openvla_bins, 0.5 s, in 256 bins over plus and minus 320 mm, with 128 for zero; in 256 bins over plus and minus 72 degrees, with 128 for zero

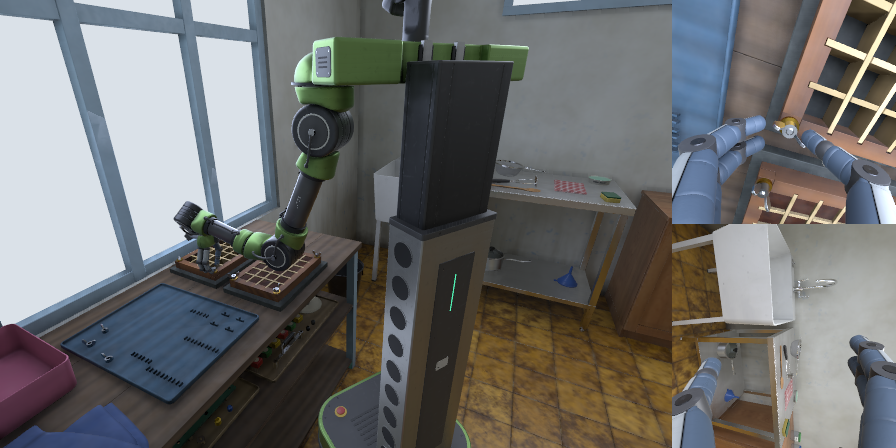R 512 -250 1593, 29 -12 95, 8 -99 -14, 126, tips 0 -75 146, 12 74 147, -12 74 147. L -451 152 1250, 1 92 40, 24 -39 89, 37, tips 0 27 145, 12 -27 147, -12 -27 147. Base. Camera 721, -1 -92 -40

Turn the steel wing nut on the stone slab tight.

128 128 128 128 128 128 255 128 128 128 128 128 128 128 128 128 118 133 117 128 128 128 79 128 129 128 128 128 128 128 128 128 128 128 128
